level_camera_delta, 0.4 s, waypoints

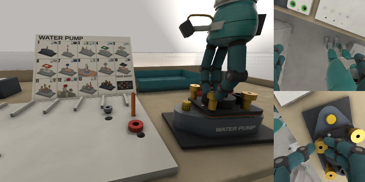R 162 74 226, 1 100 0, 15 0 99, 14, tips 0 -16 144, 12 15 146, -12 16 146. L -355 -209 -18, 0 100 0, 88 0 48, 126, tips 0 75 145, 12 -74 147, -12 -74 147. Base. Head -29 18. Camera 189, 0 31 95, 100 0 0

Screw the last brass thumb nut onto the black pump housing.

R501501499499465500504t500498500i500502500m500502500 L500500500 B500500500 E501499
